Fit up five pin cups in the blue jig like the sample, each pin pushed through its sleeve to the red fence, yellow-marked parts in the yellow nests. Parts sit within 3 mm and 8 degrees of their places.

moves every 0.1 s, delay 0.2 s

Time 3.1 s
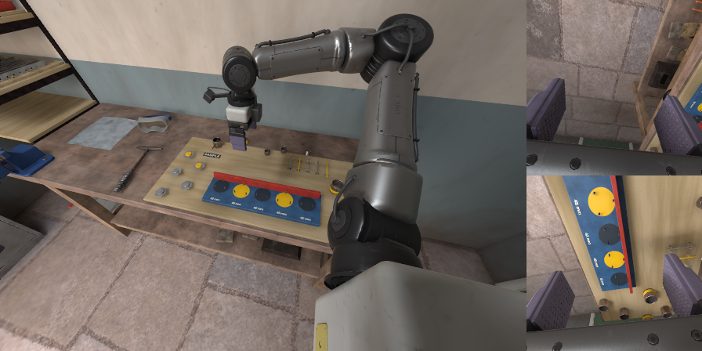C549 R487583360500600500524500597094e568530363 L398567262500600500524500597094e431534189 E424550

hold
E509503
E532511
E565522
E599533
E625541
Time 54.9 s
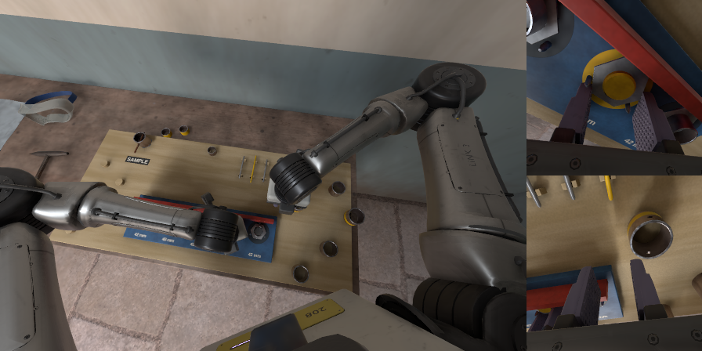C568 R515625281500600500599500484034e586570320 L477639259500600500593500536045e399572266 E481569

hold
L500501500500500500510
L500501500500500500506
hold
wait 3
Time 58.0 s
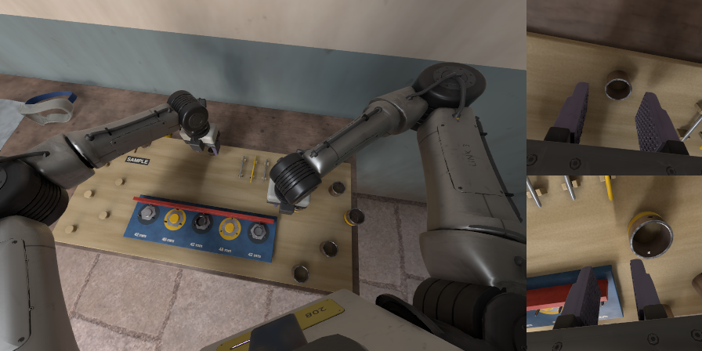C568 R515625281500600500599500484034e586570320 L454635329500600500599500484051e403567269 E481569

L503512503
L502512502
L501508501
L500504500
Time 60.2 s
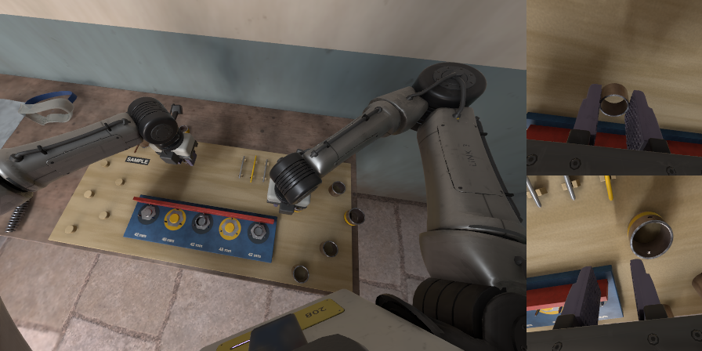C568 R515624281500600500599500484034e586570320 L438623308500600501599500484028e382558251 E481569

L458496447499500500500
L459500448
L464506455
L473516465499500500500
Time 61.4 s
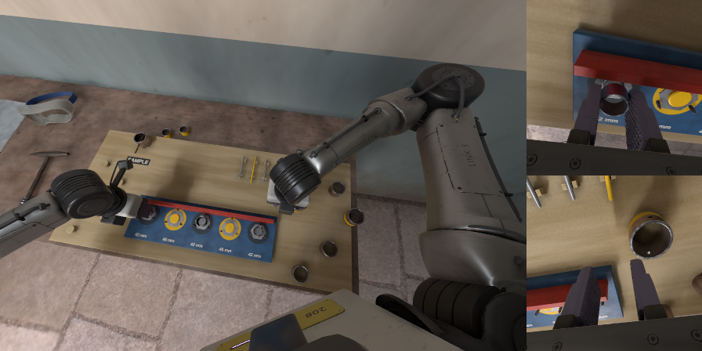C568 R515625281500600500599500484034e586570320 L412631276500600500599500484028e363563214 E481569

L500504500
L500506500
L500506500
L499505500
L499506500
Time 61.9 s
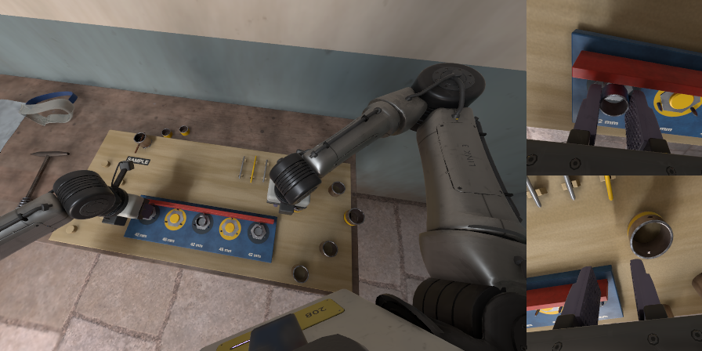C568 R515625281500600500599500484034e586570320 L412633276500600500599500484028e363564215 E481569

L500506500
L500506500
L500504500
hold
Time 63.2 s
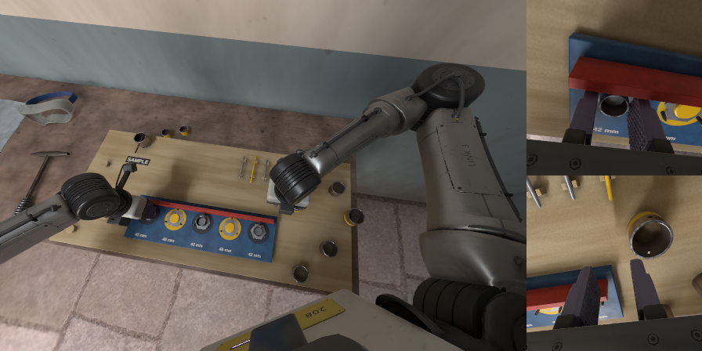C568 R515625281500600500599500484034e586570320 L412636276500600500599500485042e364565215 E481569

L501496500
L500487500
L499478507500501500500
L498475524
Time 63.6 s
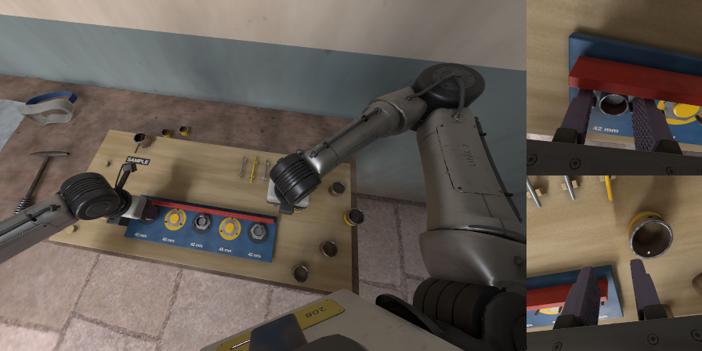C568 R515625281500600500599500484034e586570320 L412634276500600500599500485043e363564214 E481569

L499479543
L499489558e515492542
L498498566e521497550
L497503568e525501551
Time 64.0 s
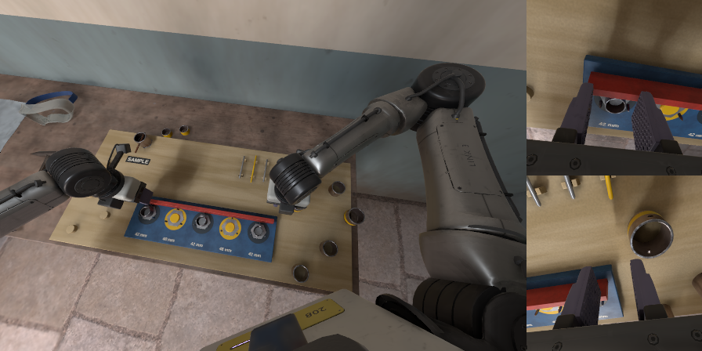C568 R515625281500600500599500484034e586570320 L412626291500600499599500484043e367561225 E481569

L497506567e528503549
L497507568501499500500
L497507568
L498507566
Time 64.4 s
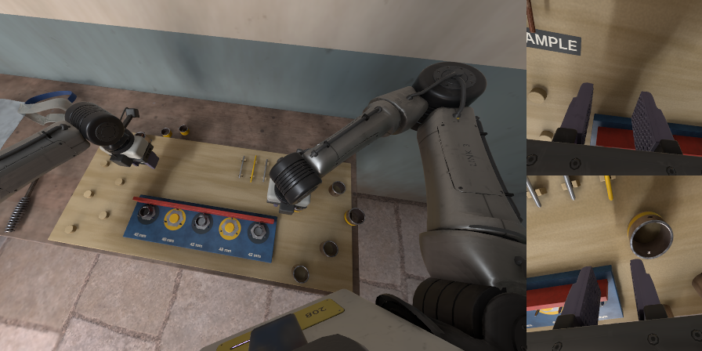C568 R515624281500600500599500484034e586570320 L410627319500600499599499484043e379562247 E481569

L498509560
L498513550
L498517536
L499518519e525511517
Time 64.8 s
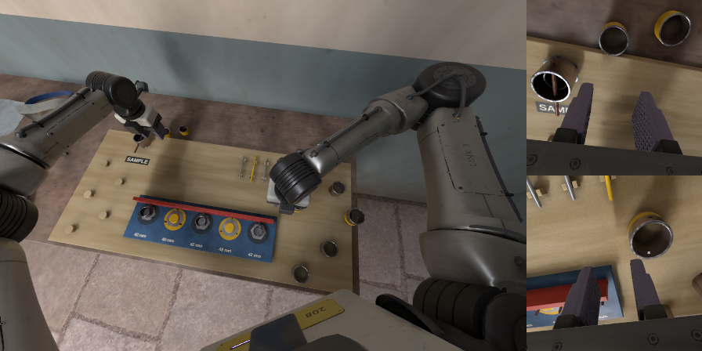C568 R515624281500600500599500484034e586570320 L410630344501600499599499485043e397569265 E481569

L499516506
L498509501
hold
hold
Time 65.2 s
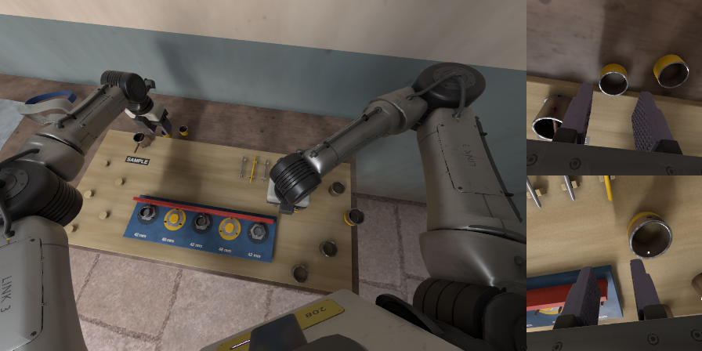C568 R515625281500600500599500484034e586570320 L409637349500600500599500485043e404573270 E481569

L500507502
L499515504
L500517503
L500513502
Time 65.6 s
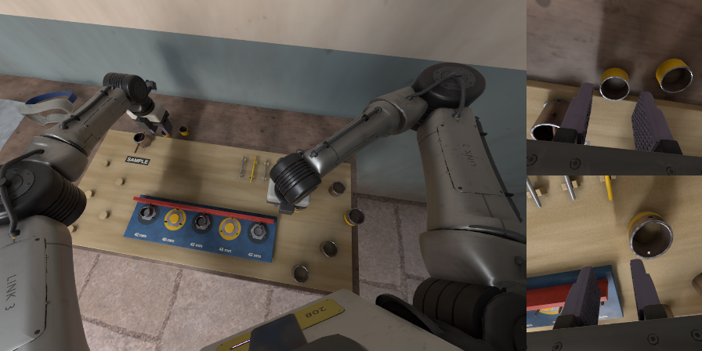C568 R515625281500600500599500484034e586570320 L409640350500600500599500485043e406575271 E481569

L500507501
hold
L500500500
hold
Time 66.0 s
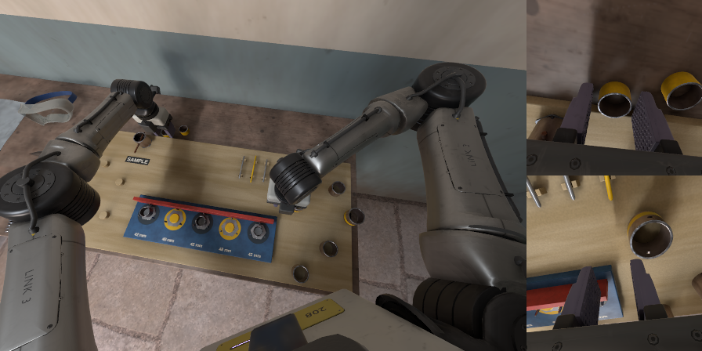C568 R515625281500600500599500484034e586570320 L409643351500600500599500485043e408577271 E481569

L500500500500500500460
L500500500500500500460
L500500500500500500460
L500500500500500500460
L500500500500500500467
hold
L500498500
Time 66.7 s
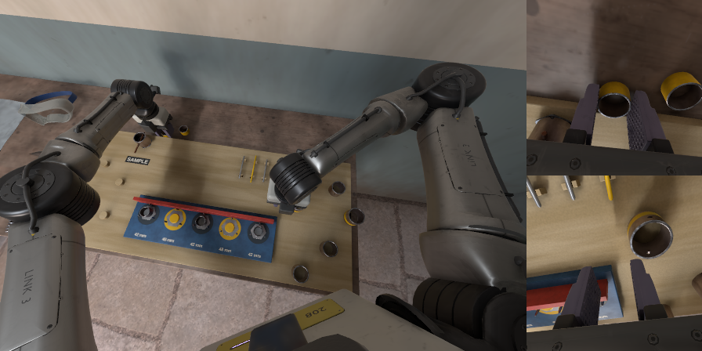C568 R515625281500600500599500484034e586570320 L409643351500600500599500485032e408577271 E481569

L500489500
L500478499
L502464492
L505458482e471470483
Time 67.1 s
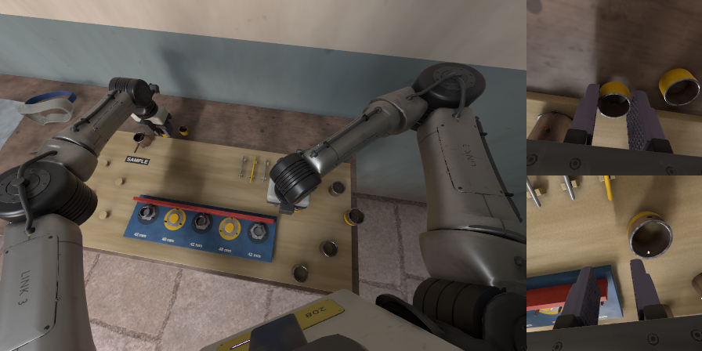C568 R515625281500600500599500484034e586570320 L409639351500600500599500485032e406575271 E481569

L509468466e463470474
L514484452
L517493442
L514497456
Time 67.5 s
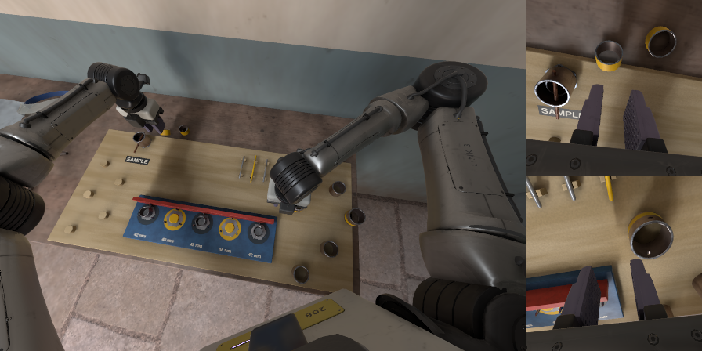C568 R515624281500600500599500484034e586570320 L413625338500600501599501485016e392563260 E481569

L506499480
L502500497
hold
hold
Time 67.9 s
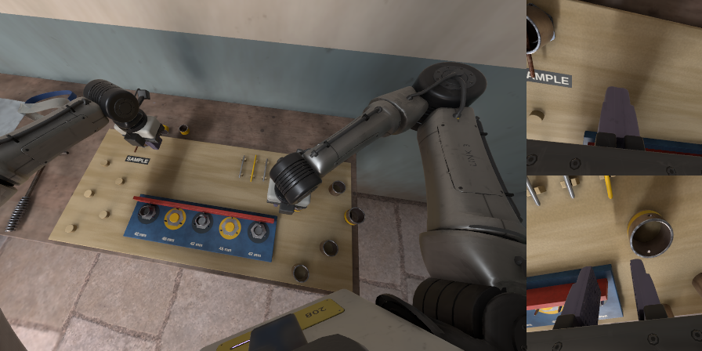C568 R515624281500600500599500484034e586570320 L417625327500600500599500485000e384562253 E481569

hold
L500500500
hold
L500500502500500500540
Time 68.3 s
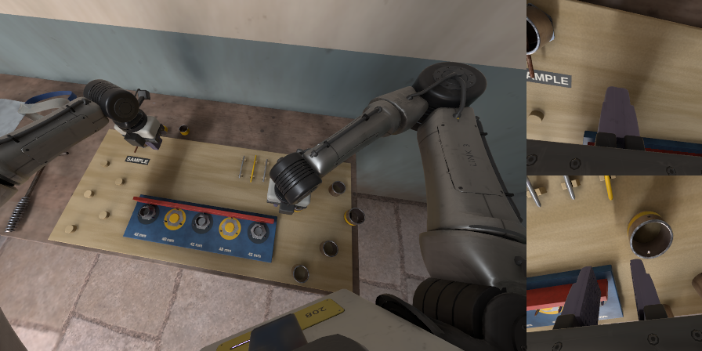C568 R515624281500600500599500484034e586570320 L417625327500600500599500485000e385562253 E481569

L503502508500500500540
L506504517500500500540
L510506529500500500540
L513508539500500500540
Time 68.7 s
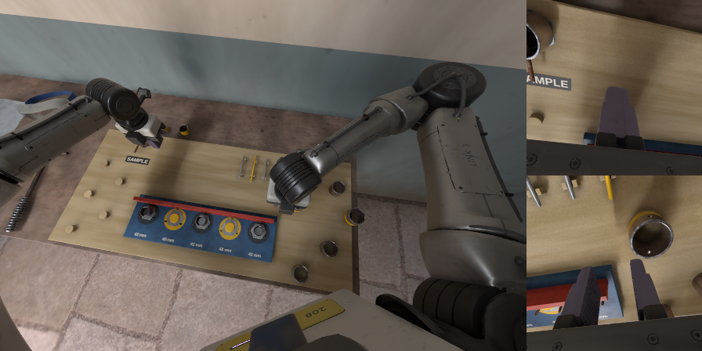C568 R515624281500600500599500484034e586570320 L418625330500600500599500485000e387563256 E481569

L515510543500500500537
L514513541
L510518531
L506522519
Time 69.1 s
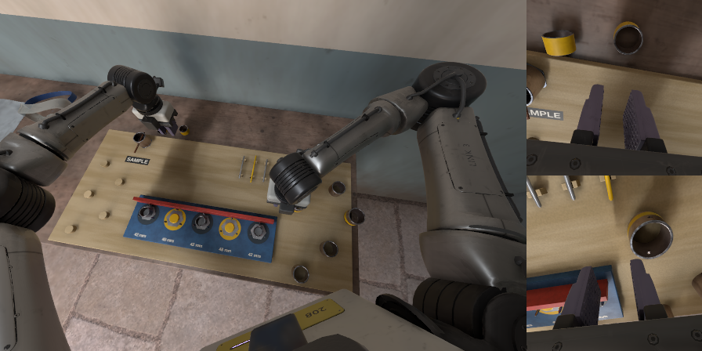C568 R515624281500600500599500484034e586570320 L423629347501600499599499485033e403568269 E481569

L503520509
L501514504
L500507502
hold
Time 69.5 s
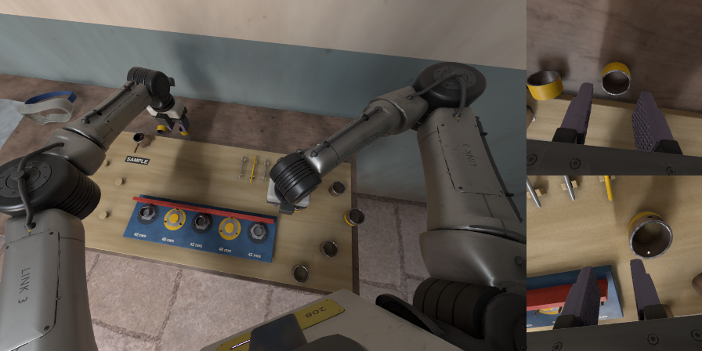C568 R515624281500600500599500484034e586570320 L425637352500600499599500485043e411574274 E481569

L500500500
hold
L500501500
L501506503
L502511505
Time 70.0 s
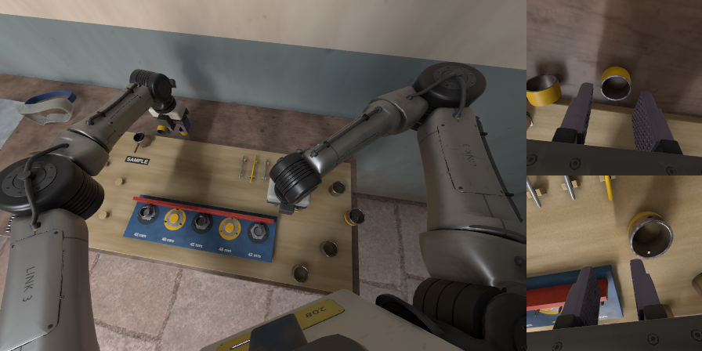C568 R515624281500600500599500484034e586570320 L425638352500600500599500485043e411575274 E481569

L502512504
L501510502
L499506501e503500500
hold
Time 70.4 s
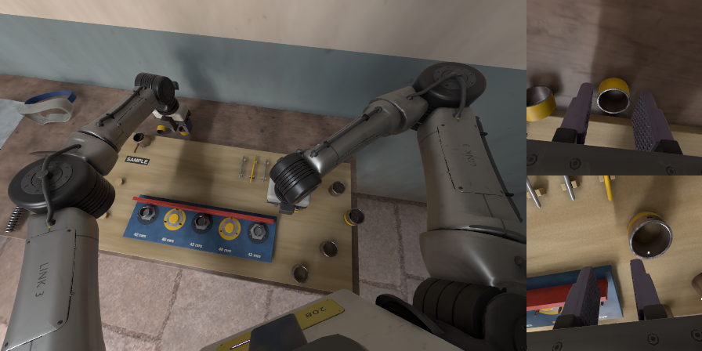C568 R515624281500600500599500484034e586570320 L425642354500600500599500485043e415578275 E481569

hold
hold
L500500500500500501460
L500500500500500501460
L500500500500500500460
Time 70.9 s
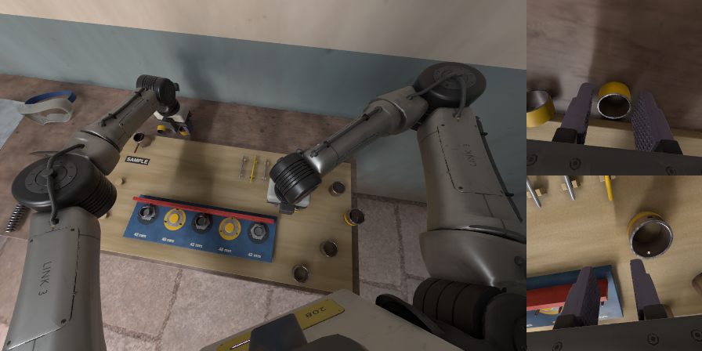C568 R515624281500600500599500484034e586570320 L425643354500600500599500485043e415577275 E481569

L500500500500500500461
hold
hold
L500495500
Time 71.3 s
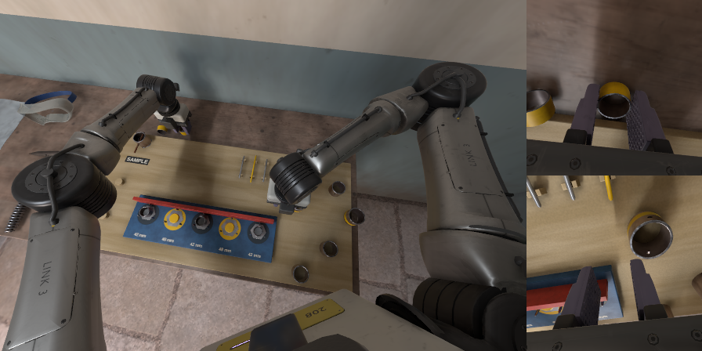C568 R515624281500600500599500484034e586570320 L425643354500600500599500485031e415577275 E481569

L500486499
L501473497
L504461493
L510462481
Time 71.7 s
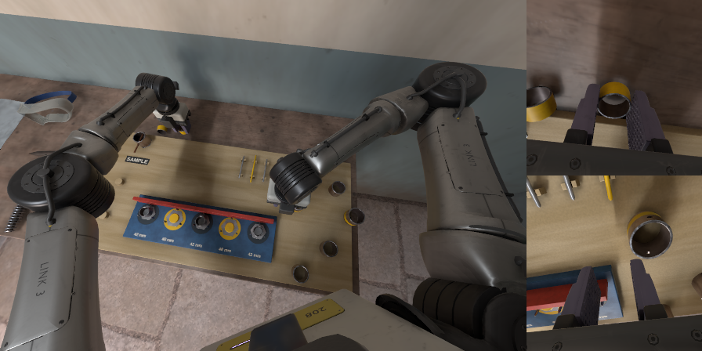C568 R515624281500600500599500484034e586570320 L426639354499600500599501485031e413574275 E481569

L519475465e466475481
L526489451e465479477
L530495445e468484476
L532496443e474488479
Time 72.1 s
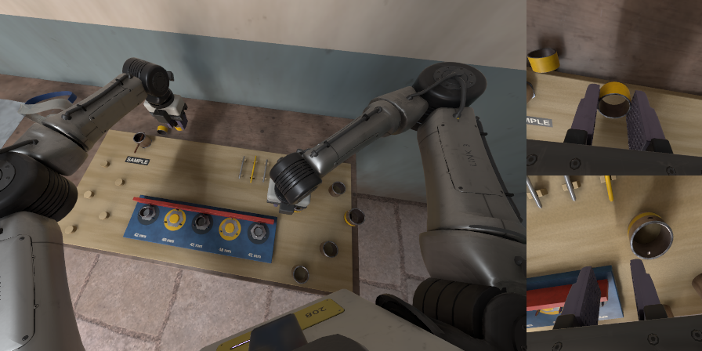C568 R515625281500600500599500484034e586570320 L431627343499600501599501485031e400564267 E481569

L533496443e479491482
L532497443e484491485
L532497443
L532496442
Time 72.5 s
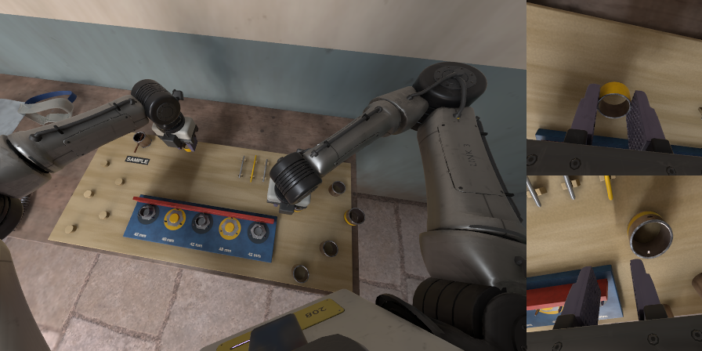C568 R515625281500600500599500484034e586570320 L444625320499600501599501485031e391559260 E481569

L533496443
L532497443e499496499
L532498443e503495503
L532500443e507496507
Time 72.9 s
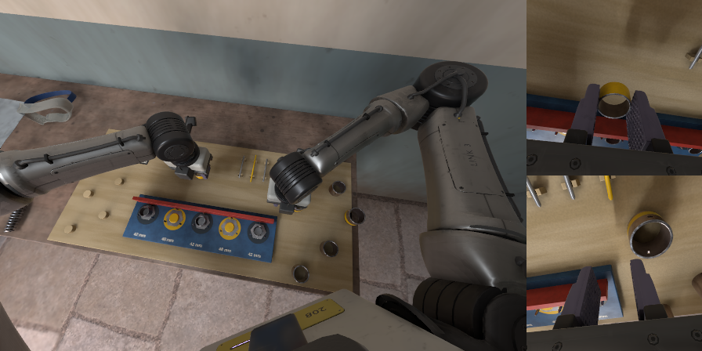C568 R515624281500600500599500484034e586569320 L457622297499600501599501485031e389556257 E481569

L531502445e511500511
L528506451e514506514
L522515462e515512515
L515522475e513516513
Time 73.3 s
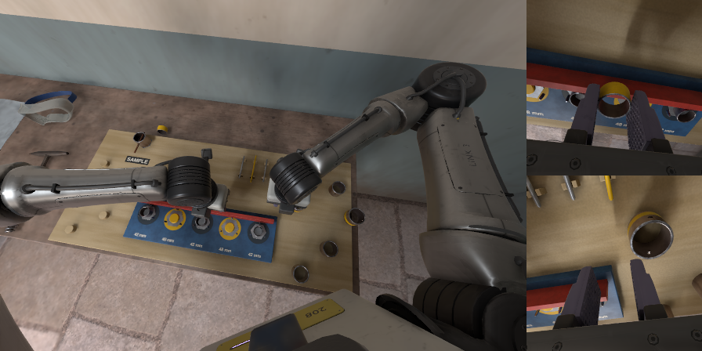C568 R515624281500600500599500484034e586570320 L470622274499600501599501485031e393556261 E481569

L507521488
L502515496
L500507499
hold
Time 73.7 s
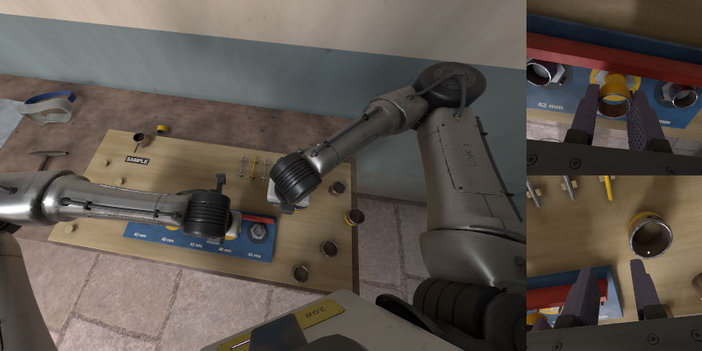C568 R515624281500600500599500484034e586570320 L475630265499600500599501485031e397562265 E481569

L501500500
hold
L500501500
L500503501500501500500
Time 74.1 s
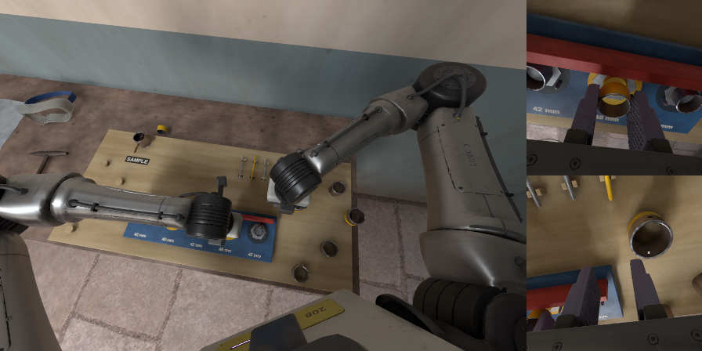C568 R515624281500600500599500484034e586570320 L475631264500600500599500485031e397563265 E481569

L500505501
L501506500
L501506500
L500506500
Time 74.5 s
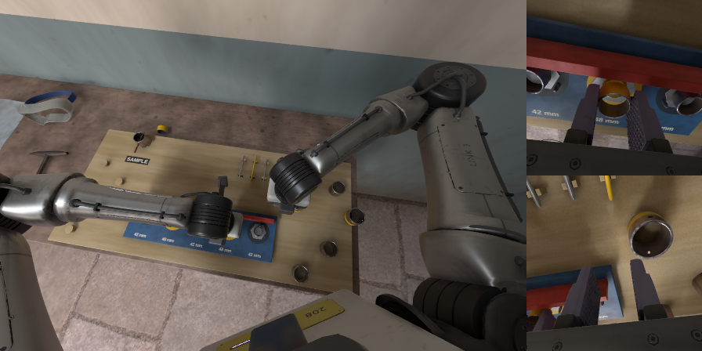C568 R515624281500600500599500484034e586570320 L475632265500600500599500484031e397564265 E481569

L500506500
L500505500
L500503500
hold
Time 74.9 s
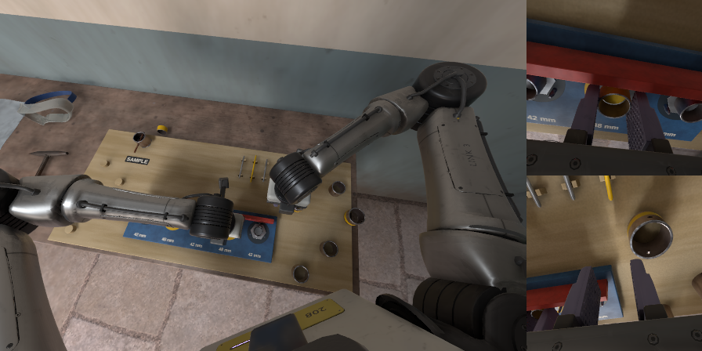C568 R515624281500600500599500484034e586570320 L476635264499600500599501484031e397566265 E481569

hold
L500501500500500500510
L500501500500500500507
hold
hold
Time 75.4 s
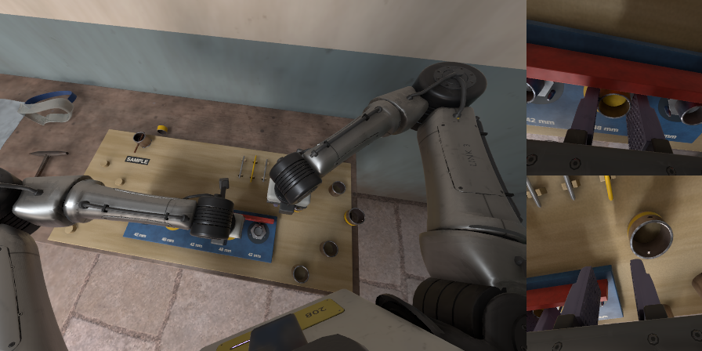C568 R515624281500600500599500484034e586570320 L476635264500600500599500484032e397566265 E481569

hold
L501501500
L500498500
L500491500
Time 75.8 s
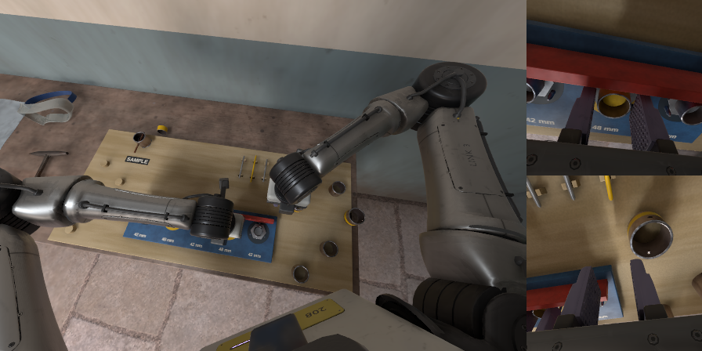C568 R515624281500600500599500484034e586570320 L476635264500600500599500484038e397566265 E481569

L500483500
L500478501
L500479500
L500483500
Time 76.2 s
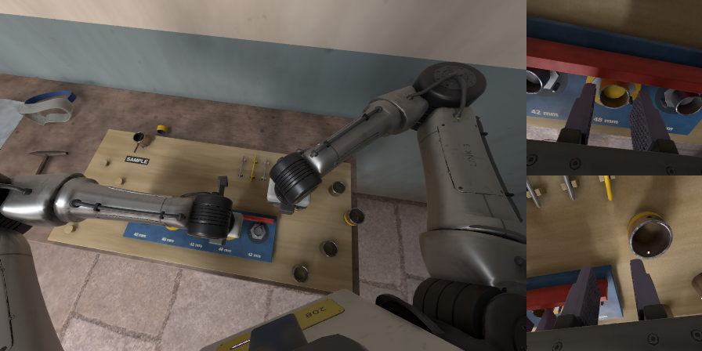C568 R515624281500600500599500484034e586570320 L475629265500600500599500484038e397562265 E481569

L500490499
hold
L500499500
hold
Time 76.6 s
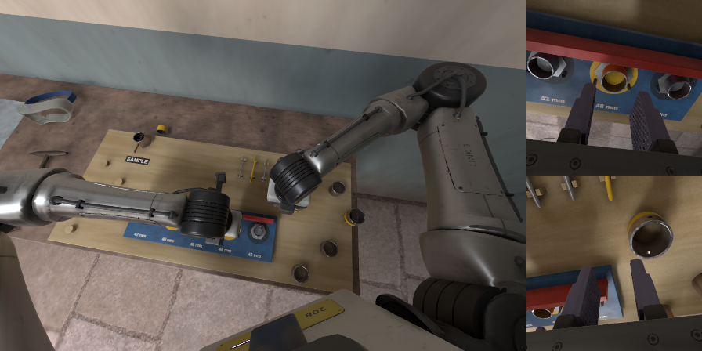C568 R515624281500600500599500484034e586570320 L476624264500600500599500484038e396559264 E481569

hold
B503498497
B513492489
B528485479
B540480470
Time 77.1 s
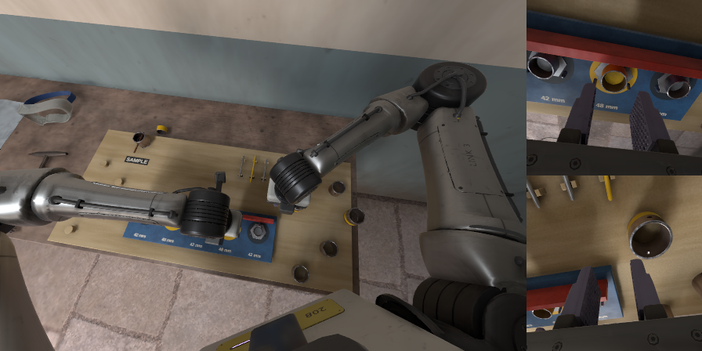C568 R514624281500600500599500484034e586570321 L475624264500600500599500484038e397558265 E481569

B545478466
B541480468
B530486476
B515494489
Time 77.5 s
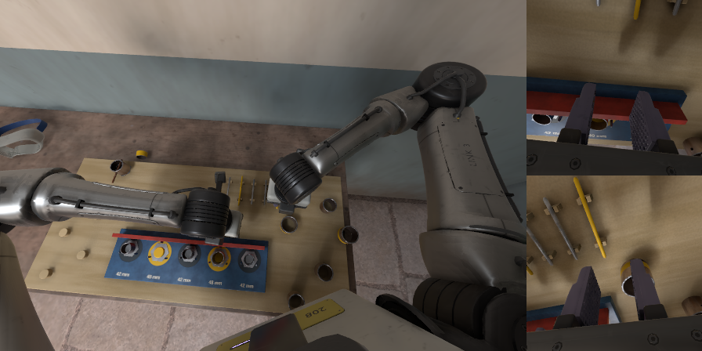C568 R515624282500600500599500484034e586570320 L476624265500600500599500484038e396559264 E481569

hold
hold
hold
hold
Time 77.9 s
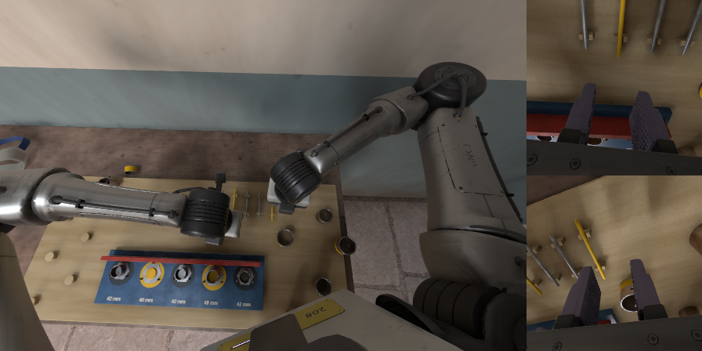C568 R515624281500600500599500484034e586570320 L475624264500600500599500484038e397559264 E481569

hold
hold
hold
hold
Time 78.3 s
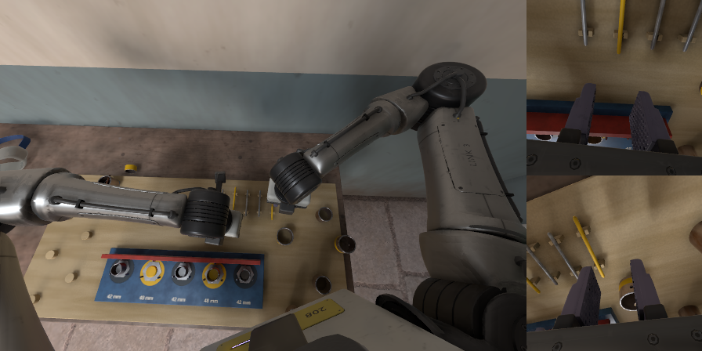C568 R515624281500600500599500484034e586570320 L475624265500600500599500484038e396559264 E481569

hold
hold
L492500504498499500505
L482501509496498500500
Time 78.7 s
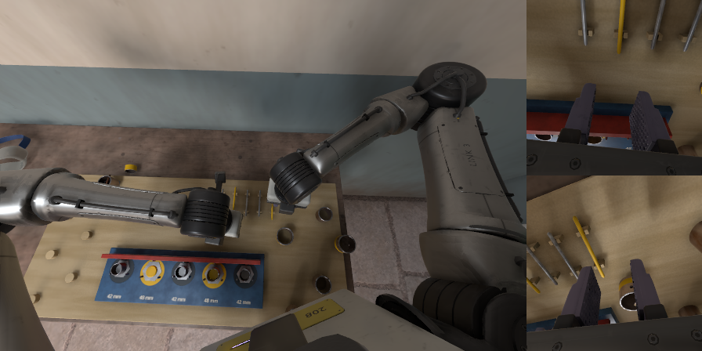C568 R515624281500600500599500484034e586570320 L476624265500600500599500484038e396559264 E481569

L469501517494497500500
L460501522492496500500
L452502526490495500500
L447502529489495500500
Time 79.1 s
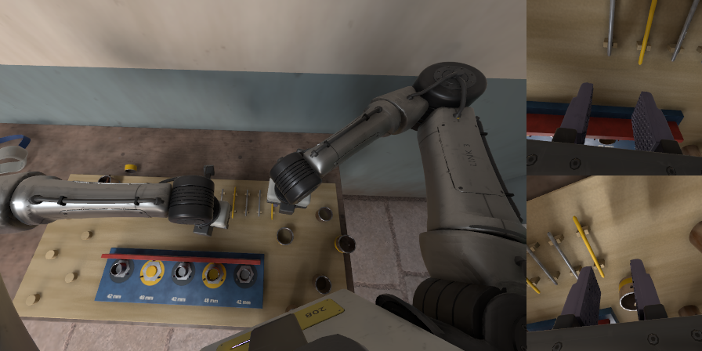C568 R515624281500600500599500484034e586570320 L464625271500600492599499488043e387559256 E481569

L445502530488495500500
L445502530488495500500
L445502530489494500500e492500489
L445502530489494501500
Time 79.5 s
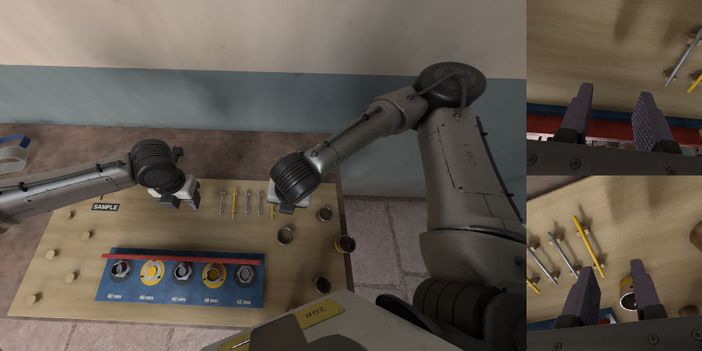C568 R515624281500600500599500484034e586570320 L442626283502597475600497496043e379560246 E481569

L445501530489495501500
L446501530488495501500
L446502531488495501500
L447502531489495501500
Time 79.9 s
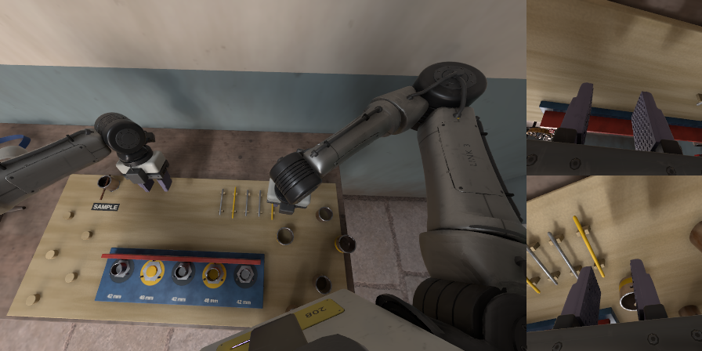C568 R515624281500600500599500484034e586570320 L418626295505591459600497504043e378561246 E481569

L448502530489495501500
L451502529489495501500e526510528
L459505525491496501500e529514530
L469509519493497501500e530517528
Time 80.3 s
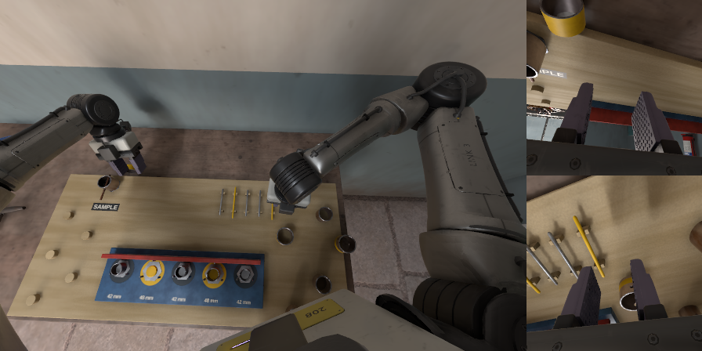C568 R515624281500600500599500484034e586570320 L396627308509583445599498513043e386566255 E481569

L482513510495498501500
L493514505
L499510502
hold
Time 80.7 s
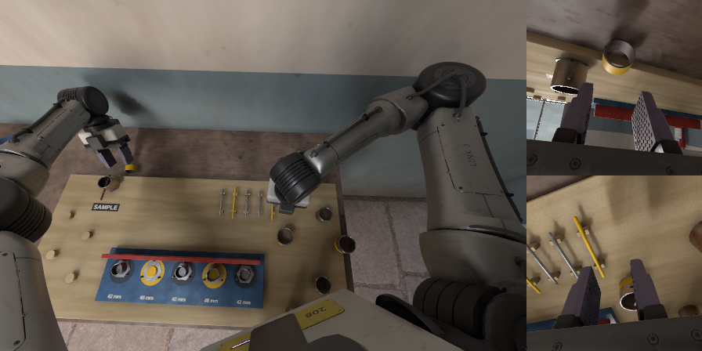C568 R515624281500600500599500484034e586570320 L387632313511579439599499517043e395573263 E481569

hold
hold
L500502500
L500504500
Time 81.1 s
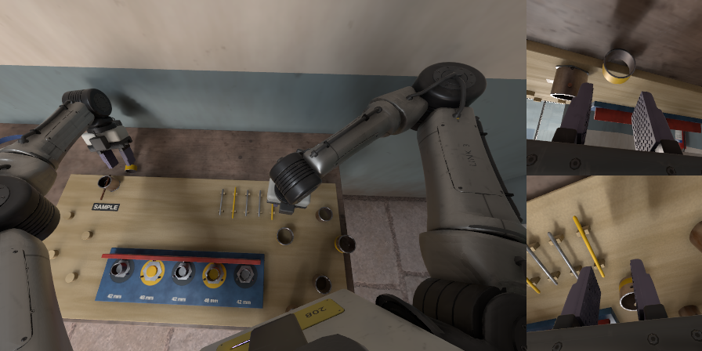C568 R515624281500600500599500484034e586570320 L387632313510579439599500516043e395573263 E481569

L500506500
L501506500
L500506500
L500506501
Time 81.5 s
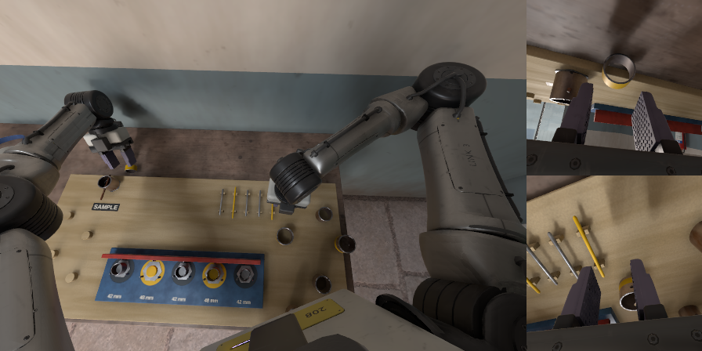C568 R515624281500600500599500484034e586570320 L387634313510579439599500516043e396574264 E481569

L500506501
L501506500
L500506500
L500506500
